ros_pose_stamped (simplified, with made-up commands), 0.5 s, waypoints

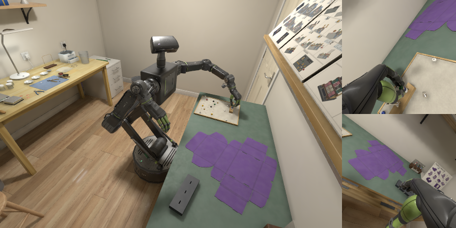R 255 -441 251, 0 0 -100, 100 0 0, 96, tips 15 -12 123, 21 106 124, 4 106 125, -13 107 122, -28 104 102. L 576 271 79, 0 0 -100, -94 35 0, 7, tips 15 -35 125, 24 -56 125, 7 -58 125, -10 -42 57, -22 -42 52. Base. Camera 588 -1036 835, -32 73 -60, 89 45 6
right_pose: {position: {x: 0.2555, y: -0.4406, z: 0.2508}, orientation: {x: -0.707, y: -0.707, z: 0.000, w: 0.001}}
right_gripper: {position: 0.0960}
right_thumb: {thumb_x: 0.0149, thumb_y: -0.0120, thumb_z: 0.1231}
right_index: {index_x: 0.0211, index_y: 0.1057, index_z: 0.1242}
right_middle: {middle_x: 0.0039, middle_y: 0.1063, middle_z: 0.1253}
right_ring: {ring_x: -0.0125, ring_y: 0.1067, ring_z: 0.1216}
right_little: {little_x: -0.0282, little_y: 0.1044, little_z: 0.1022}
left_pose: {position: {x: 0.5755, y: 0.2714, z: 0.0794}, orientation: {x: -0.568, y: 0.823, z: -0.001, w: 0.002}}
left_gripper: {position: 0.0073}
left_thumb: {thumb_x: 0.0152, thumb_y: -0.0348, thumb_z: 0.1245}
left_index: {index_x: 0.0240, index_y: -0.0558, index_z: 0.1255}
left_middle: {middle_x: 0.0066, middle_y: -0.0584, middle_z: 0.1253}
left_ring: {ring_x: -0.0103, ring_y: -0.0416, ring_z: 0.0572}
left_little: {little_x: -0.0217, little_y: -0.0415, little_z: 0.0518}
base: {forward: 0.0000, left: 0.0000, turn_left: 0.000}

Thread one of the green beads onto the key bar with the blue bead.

right_pose: {position: {x: 0.2554, y: -0.4407, z: 0.2508}, orientation: {x: -0.707, y: -0.707, z: 0.000, w: 0.001}}
left_pose: {position: {x: 0.5750, y: 0.2715, z: 0.0774}, orientation: {x: -0.568, y: 0.823, z: 0.000, w: 0.002}}
left_gripper: {position: 0.0125}
left_thumb: {thumb_x: 0.0151, thumb_y: -0.0312, thumb_z: 0.1246}
left_index: {index_x: 0.0245, index_y: -0.0590, index_z: 0.1254}
left_middle: {middle_x: 0.0071, middle_y: -0.0614, middle_z: 0.1252}
left_ring: {ring_x: -0.0102, ring_y: -0.0412, ring_z: 0.0572}
left_little: {little_x: -0.0212, little_y: -0.0411, little_z: 0.0519}
base: {forward: -0.0002, left: 0.0001, turn_left: 0.000}
